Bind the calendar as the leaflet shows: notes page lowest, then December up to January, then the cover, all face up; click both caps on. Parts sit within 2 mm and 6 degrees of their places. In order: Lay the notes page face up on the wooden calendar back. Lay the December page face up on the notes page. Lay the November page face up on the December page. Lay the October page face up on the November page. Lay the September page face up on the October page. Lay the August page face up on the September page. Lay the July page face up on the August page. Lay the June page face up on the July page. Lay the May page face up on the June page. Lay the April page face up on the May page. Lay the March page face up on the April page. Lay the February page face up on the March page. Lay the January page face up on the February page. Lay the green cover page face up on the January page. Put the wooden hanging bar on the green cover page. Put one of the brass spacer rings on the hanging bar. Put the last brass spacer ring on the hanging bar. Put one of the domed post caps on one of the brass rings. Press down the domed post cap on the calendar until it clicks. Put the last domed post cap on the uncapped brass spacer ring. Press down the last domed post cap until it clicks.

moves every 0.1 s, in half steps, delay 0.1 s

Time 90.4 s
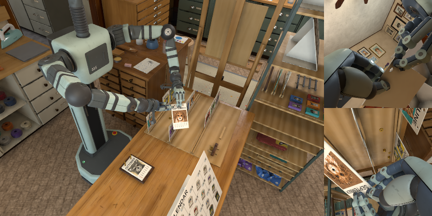C545 R520693443597508521479574564000t513535604i521544605m504545604r492532549e426630391 L529695447510564424492577564000t512467604i518455605m505458605r491464547e511635540

hold
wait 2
R495500497 L494500498t498491497i500505498m499504498
R491502494 L493502496t500499500i500501500m500501500
R489504493 L489504493t500501500i500499500m500499500
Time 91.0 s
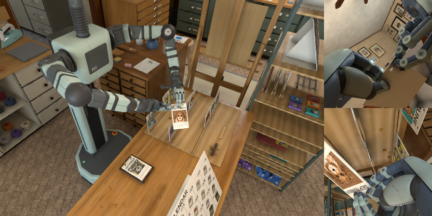C545 R520693443597508521479574564000t513535604i521544605m504545604r492532549e426630391 L529695447510564424492577564000t512467604i519455605m506458605r491464547e511635540

R489504493 L490504491
R489504493 L490504491t499501499i499499499m500499499
R490506491 L489502495m500499500
R488510484 L492492508t499504500i499496500m500496500
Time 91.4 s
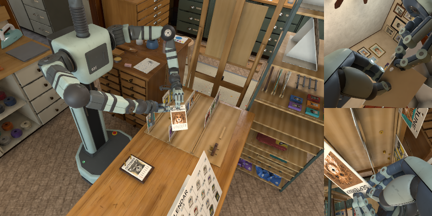C545 R518694442597508521480574564000t513535604i521544605m504545604r492532549e424630390 L528696446510564424492576564001t513468604i518454605m506456605r491464547e511636539

R484516475498498499500 L496484524502498501500t500507500i500491500m500489499r500501503
R468528456493490496500 L505482543507490504500t500510500i501488500m500484498r500502505
R452538440486482490500 L513486553512482509500t501511500i502488500m500486500r500502506
R440544429483476487500 L519494555515478512500t501509500m499491501r500501505
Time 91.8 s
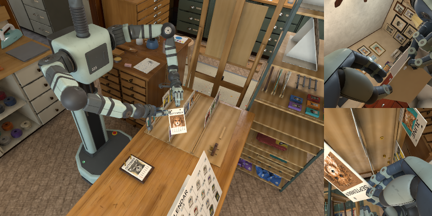C545 R515698436597508524478576562000t513535604i521544605m504545604r492532549e421632387 L528694450511566426489575565016t512475604i518445605m506446604r491465550e511633543

R438544428483474487500 L520498551516478510500m499497501
R439544426483474487500 L522500549516478510500r500500502
R439544426481474487500 L524502552518476511500
R438544428481474487500 L526502552518476511500
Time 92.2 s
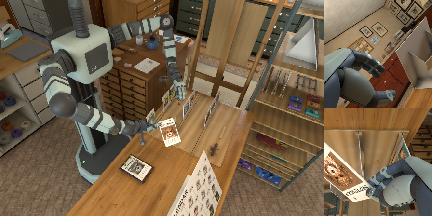C545 R502708421591503540476585547000t513535604i521544605m504545604r492532549e413635382 L532694462516575436472566570033t513483604i520438605m505438605r491466555e508625552

R438542428481474487500 L524500552518476511500e482470530
R438542428481476487500 L524500552517476513500
R440542429481476487500 L524500552517476513500
R440542429483474487500 L526504552516478510500
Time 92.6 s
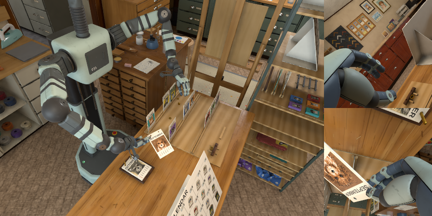C545 R489717406583502556478593530000t513535604i521544605m504545604r492532549e406639379 L538695473519584449454553571033t513484604i520438605m505438605r491466555e504618559

R440544429483474487500 L528510553516476510500
R440542429481474487500 L528520557518476511500
R440542430481474487500 L527528561518476511500
R442542431481476487500 L529532561518478511500
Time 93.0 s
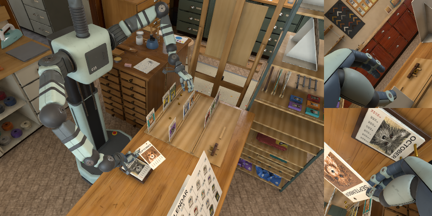C545 R477727391571503571482598513000t513535604i521544605m504545604r492532549e403646378 L544698485520591463438540568033t513484604i520438605m505438605r491466555e500612562

R442542431481476487500 L531534562518478511500
R447544434483476487500 L531536564517476513500
R455546445486480490500 L531536562516476510500
R469542467491488496500 L531536562518476511500
